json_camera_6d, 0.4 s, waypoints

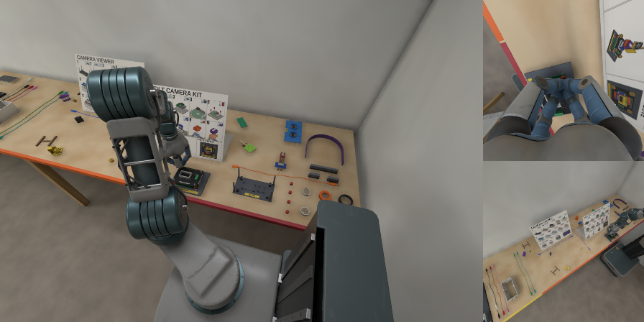R -260 9 878, -1 64 77, 96 -20 17, 0, tips 0 -9 158, 9 0 158, 0 8 158, -9 0 158. Base. Head -74 50. Camera 751, 0 -64 -77
{"arm": {"position": [-0.260, 0.009, 0.878], "rotation": [-0.264, -0.744, 0.614, 0.965, -0.200, 0.172], "gripper": 0.000, "thumb": [0.000, -0.009, 0.158], "index": [0.009, 0.000, 0.158], "middle": [0.000, 0.008, 0.158], "ring": [-0.009, 0.000, 0.158]}, "base": [0.000, 0.000, 0.000], "head": [-1.299, 0.878]}

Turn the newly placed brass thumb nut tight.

{"arm": {"position": [-0.259, 0.015, 0.884], "rotation": [0.555, -0.639, 0.532, 0.832, 0.426, -0.356], "gripper": 0.000, "thumb": [0.000, 0.020, 0.136], "index": [-0.033, 0.000, 0.122], "middle": [0.000, -0.033, 0.122], "ring": [0.033, 0.000, 0.122]}, "base": [0.000, 0.000, 0.001], "head": [-1.298, 0.878]}
